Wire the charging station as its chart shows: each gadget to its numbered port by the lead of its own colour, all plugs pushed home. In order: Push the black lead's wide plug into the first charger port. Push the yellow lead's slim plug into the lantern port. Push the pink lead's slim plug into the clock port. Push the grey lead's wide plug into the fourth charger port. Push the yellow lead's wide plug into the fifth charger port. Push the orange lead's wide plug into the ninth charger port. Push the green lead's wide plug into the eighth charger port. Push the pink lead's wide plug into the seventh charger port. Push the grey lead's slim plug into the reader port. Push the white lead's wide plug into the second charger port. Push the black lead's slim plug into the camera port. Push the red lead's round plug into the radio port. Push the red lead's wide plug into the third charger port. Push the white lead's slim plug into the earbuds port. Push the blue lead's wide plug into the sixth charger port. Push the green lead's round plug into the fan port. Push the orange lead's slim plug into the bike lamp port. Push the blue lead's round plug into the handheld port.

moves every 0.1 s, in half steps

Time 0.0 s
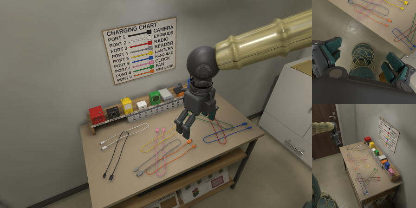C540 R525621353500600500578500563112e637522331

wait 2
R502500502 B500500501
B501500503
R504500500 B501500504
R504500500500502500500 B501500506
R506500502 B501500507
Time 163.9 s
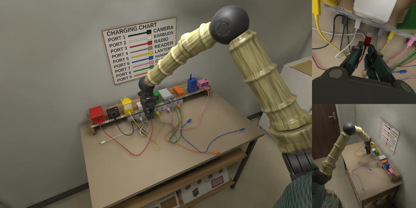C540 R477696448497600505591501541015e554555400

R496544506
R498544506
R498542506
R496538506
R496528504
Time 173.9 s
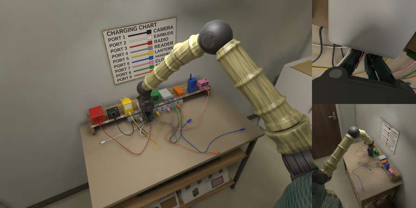C540 R474708455499600501591500541015e547567409

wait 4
R500500500
R502500498
hold
hold
R502500498500500500514
R502496496500500500506
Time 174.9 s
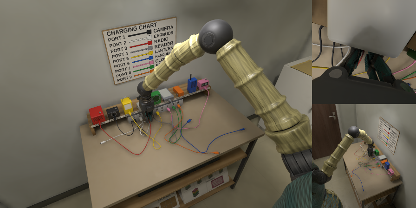C540 R474709455499600502591500541025e547567408

R500478496
R500456498
R502432496
R500414494
R490408490500494498500
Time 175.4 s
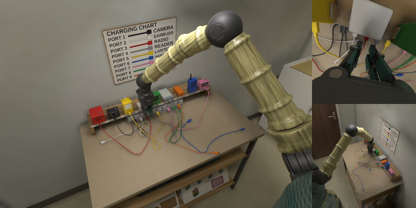C540 R474693454499600502591500542021e552559405

R474414482500482498500
R439442463500458500500
R405472447500438500500
R387494436500428500500e458540511
R383502434500424500500
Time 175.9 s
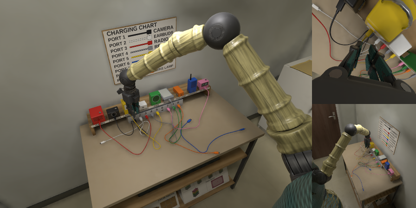C540 R452682441499600501560500580021e549560402

R385500434500422500500
R385500434500422502500
R383500432498422502500
R385500434498424502500
R385502434500424502500
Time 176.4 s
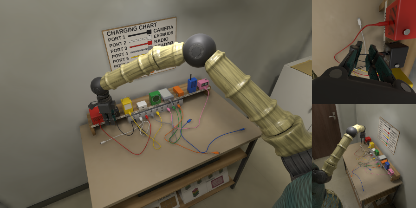C540 R421682423499600500492500600021e533575401

R387504436500426502500
R407520447500440502500
R435536461500458502500
R466542480500476502500
R486538492498490502500
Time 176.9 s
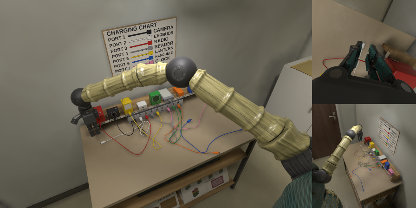C540 R403690413499600500452500588021e517593395

R498532498
R500528500500500502500
R500528498
R500528498
R500526500
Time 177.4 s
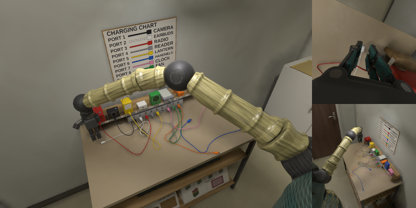C540 R403697412499600499452500588021e515597396

R500526500
R502526500
R502526498e498514508
R500526500
R500526500
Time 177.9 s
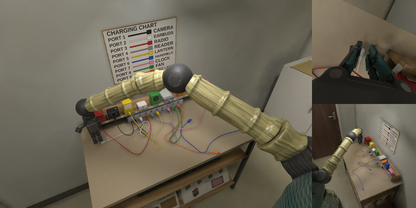C540 R403705413499600499452500588021e514600397

R500526498
R500524498
R500526498
R500526498
R500522498
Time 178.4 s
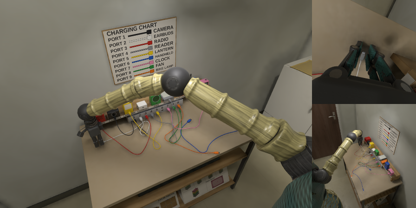C540 R403712412499600499452500588021e512604397

R500514500
R500508500
hold
hold
R500500498500500500479
hold
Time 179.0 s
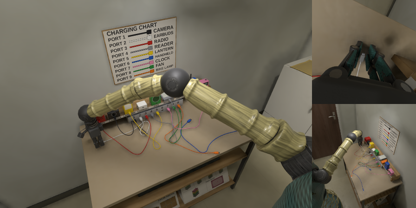C540 R403713412499600499452500588019e512605397

hold
R500500500
hold
hold
R500498494500498500500
R500492484500492500500
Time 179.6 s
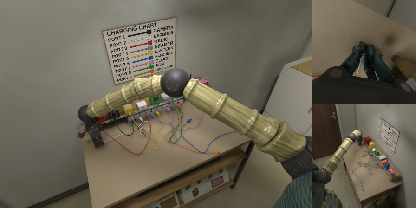C540 R403713412499600499451500587011e512605397

R498488466500484500500
R499490450500478500500
R499498446500478500500
R499502458500482500500
R498504474500488500500
